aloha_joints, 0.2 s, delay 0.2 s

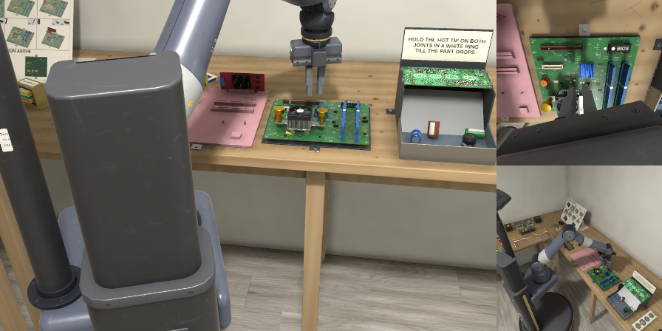R joints 46 48 67 0 65 -42, 437 -393 889, 0 0 -100, -6 -100 0, 14. Torso joints 463. Base. Camera -712 -55 1469, 82 -12 -55, -17 -98 -3
[0.806, 0.843, 1.167, -0.001, 1.129, -0.741, 0.12, 0.463, 0.000, 0.000, 0.000]

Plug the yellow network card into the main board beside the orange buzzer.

[0.596, 0.848, 1.159, 0.004, 1.132, -0.951, 0.12, 0.463, 0.000, 0.000, 0.000]
